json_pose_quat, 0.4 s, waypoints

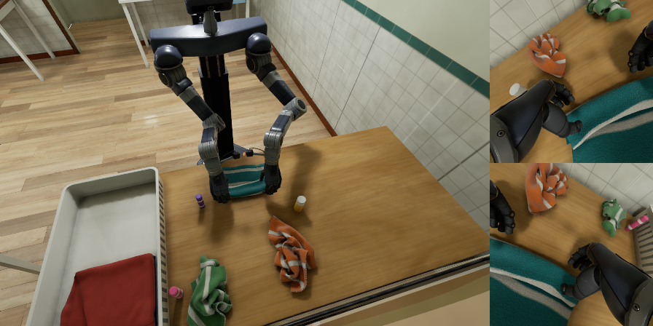R 589 -83 861, -17 19 -97, 98 -10 -19, 43, tips 15 18 125, 21 76 126, 4 76 126, -13 76 121, -28 78 109. L 600 85 862, -20 -18 -96, -98 2 20, 44, tips 15 -17 124, 21 -76 125, 4 -76 125, -13 -76 121, -28 -78 109. Base. Camera 1078 -125 1733, -58 15 -80, 26 96 -1
{"right": {"position": [0.589, -0.083, 0.861], "rotation": [0.129, -0.743, -0.657, 0.001], "gripper": 0.043, "thumb": [0.015, 0.018, 0.125], "index": [0.021, 0.076, 0.126], "middle": [0.004, 0.076, 0.126], "ring": [-0.013, 0.076, 0.121], "little": [-0.028, 0.078, 0.109]}, "left": {"position": [0.600, 0.085, 0.862], "rotation": [0.132, 0.701, -0.701, -0.007], "gripper": 0.044, "thumb": [0.015, -0.017, 0.124], "index": [0.021, -0.076, 0.125], "middle": [0.004, -0.076, 0.125], "ring": [-0.013, -0.076, 0.121], "little": [-0.028, -0.078, 0.109]}, "base": [0.000, 0.000, 0.000]}

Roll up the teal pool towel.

{"right": {"position": [0.589, -0.083, 0.828], "rotation": [0.131, -0.742, -0.657, 0.002], "gripper": 0.044, "thumb": [0.015, 0.017, 0.124], "index": [0.021, 0.077, 0.126], "middle": [0.004, 0.076, 0.125], "ring": [-0.013, 0.076, 0.122], "little": [-0.028, 0.079, 0.109]}, "left": {"position": [0.600, 0.085, 0.828], "rotation": [0.130, 0.700, -0.702, -0.007], "ring": [-0.013, -0.076, 0.122], "little": [-0.028, -0.079, 0.109]}}
